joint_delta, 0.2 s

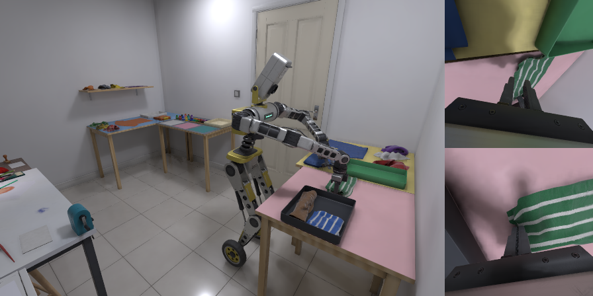R joints 79 -7 -114 34 -74 65 -140, 550 12 777, 0 7 -100, 0 100 7, 2. L joints 48 69 -77 111 57 -30 133, 463 235 817, 53 -40 -75, 82 1 58, 20. Torso joints 400. Base. Camera 746 -1213 1429, -60 72 -34, 77 64 -2

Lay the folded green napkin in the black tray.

R512520506533503495508498 L500501500501500500500500 B500500500
